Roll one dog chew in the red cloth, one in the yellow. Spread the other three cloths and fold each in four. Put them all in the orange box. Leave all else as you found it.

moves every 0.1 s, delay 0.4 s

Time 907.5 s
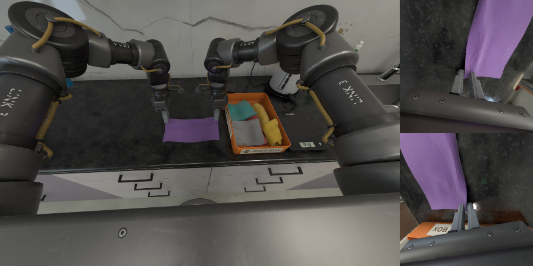C556 R524627359502596472495528596014e562534336 L464627355501596472505472404014e430531328 E497556

R500499508 L500499508501500500505
R500499511501500500500 L500499511501500500500
R499499513502500500505 L499499512502500500500
R498498512 L499499512
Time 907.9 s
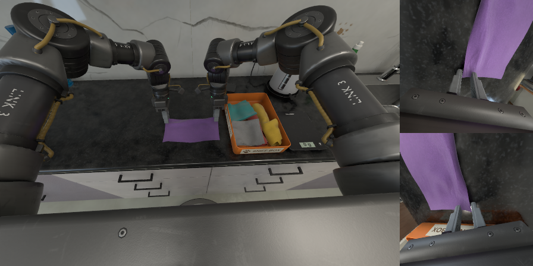C556 R524627360502596473495527596023e562534336 L464627357501596473505473404020e431531329 E497556

R499497509502500500507 L499497509503500500509
R500493505504500500500 L500493505504500501500
R501488502506500501509 L500487501505500501509
R500481500507500501500 L501481500507500500500
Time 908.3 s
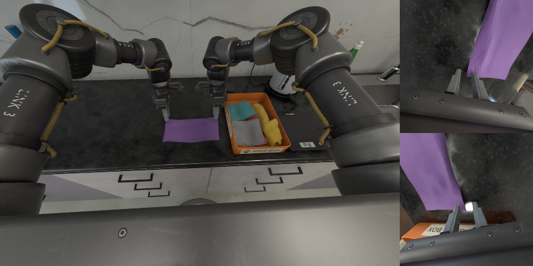C556 R523627364501597475495526597028e559534336 L463627361501597475505475403025e433532329 E497556

R500477499508500501506e517476496 L500476499508500500507
R500476499508500500500 L500477499508500500500
R500480499507500500500 L499480500506500500500
R500488500 L500488500504500500500
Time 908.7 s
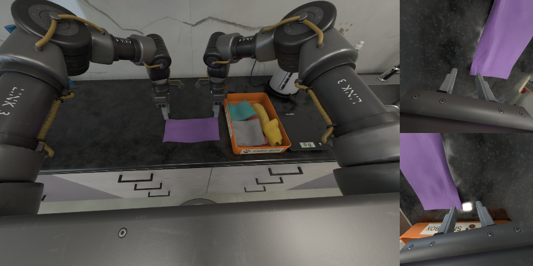C556 R523623365501598481495519598044e562531336 L463623362501598481505481402043e430528328 E497556

hold
hold
hold
hold
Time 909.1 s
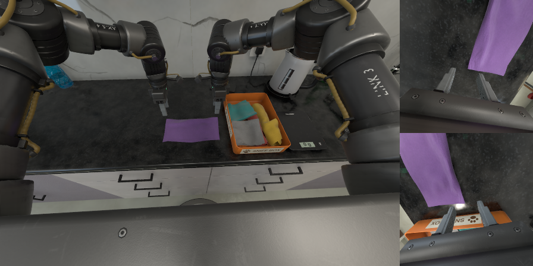C556 R523615366500599490495510599050e567523334 L463615362501599490505490401050e425522326 E497556

R498500499500496501500 L502499495501505499500
R497500498499491502500 L504499491502510498500
R495499498499487503500 L505499488503514497500
R495498499499486504503 L504500486503515497500e488492495
